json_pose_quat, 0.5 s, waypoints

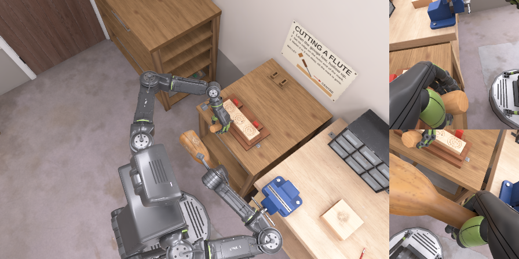R 280 48 1021, -33 14 -93, 93 21 -30, 0, tips 13 51 118, 20 39 121, 5 35 117, -11 44 118, -27 46 108. L 401 269 978, -37 -10 -92, -53 84 13, 27, tips -11 -21 120, 21 -60 124, 5 -66 125, -12 -71 123, -27 -66 109. Base. Camera 107 -254 2278, 14 39 -91, 93 -37 -2
{"right": {"position": [0.280, 0.048, 1.021], "rotation": [0.177, -0.626, -0.758, 0.052], "gripper": 0.000, "thumb": [0.013, 0.051, 0.118], "index": [0.020, 0.039, 0.121], "middle": [0.005, 0.035, 0.117], "ring": [-0.011, 0.044, 0.118], "little": [-0.027, 0.046, 0.108]}, "left": {"position": [0.401, 0.269, 0.978], "rotation": [0.197, 0.282, -0.939, -0.008], "gripper": 0.027, "thumb": [-0.011, -0.021, 0.120], "index": [0.021, -0.060, 0.124], "middle": [0.005, -0.066, 0.125], "ring": [-0.012, -0.071, 0.123], "little": [-0.027, -0.066, 0.109]}, "base": [0.000, 0.000, 0.000]}

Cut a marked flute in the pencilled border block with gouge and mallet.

{"right": {"position": [0.280, 0.049, 1.023], "rotation": [0.186, -0.624, -0.758, 0.044], "thumb": [0.019, 0.078, 0.103], "index": [0.017, 0.021, 0.109], "middle": [0.005, 0.035, 0.118], "ring": [-0.011, 0.043, 0.119], "little": [-0.026, 0.046, 0.108]}, "left": {"position": [0.405, 0.260, 0.978], "rotation": [0.200, 0.288, -0.937, -0.010], "gripper": 0.012, "thumb": [0.005, -0.057, 0.111], "index": [0.020, -0.046, 0.118], "middle": [0.005, -0.058, 0.122], "ring": [-0.012, -0.066, 0.121], "little": [-0.026, -0.064, 0.108]}}
